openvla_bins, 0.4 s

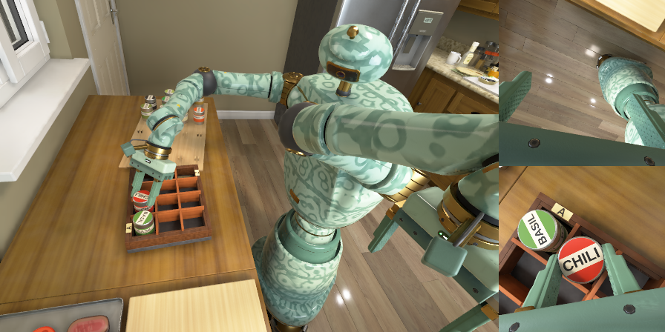R -289 84 726, -35 92 18, -87 -39 30, 46. L 212 153 351, -12 77 63, -40 -62 68, 110. Base. Camera 649, 13 -77 -63

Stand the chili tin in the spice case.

128 135 134 128 128 128 84 128 128 128 128 128 128 255 128 128 128
